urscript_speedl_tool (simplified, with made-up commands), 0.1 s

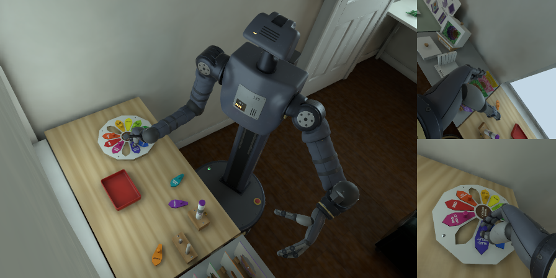R -218 1282 942, -25 97 -5, -33 -4 94, 7, tips 15 36 125, 24 58 126, 6 57 125, -10 40 63, -21 39 57. L 321 870 352, -89 45 11, -6 -35 94, 96, tips 15 12 123, 21 -106 124, 4 -106 125, -13 -107 122, -28 -104 102. Base. Camera 1317, 10 78 61, 99 -12 0

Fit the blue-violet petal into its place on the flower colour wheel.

right: speedl(in_tool([0.000, 0.000, 0.000, 0.00, 0.00, 0.00]), a=5)
right: rq_move(255)
right: set_thumb([0.000, -0.026, 0.011])
right: set_index([0.001, 0.011, 0.008])
right: set_middle([0.000, 0.000, 0.000])
right: set_ring([0.000, 0.000, 0.000])
right: set_little([0.000, 0.000, 0.000])
left: speedl(in_tool([0.000, 0.000, 0.000, 0.00, 0.00, 0.00]), a=5)
left: rq_move(0)
left: set_thumb([0.000, 0.000, 0.000])
left: set_index([0.000, 0.000, 0.000])
left: set_middle([0.000, 0.000, 0.000])
left: set_ring([0.000, 0.000, 0.000])
left: set_little([0.000, 0.000, 0.000])
set_base([0.000, 0.000, 0.00])
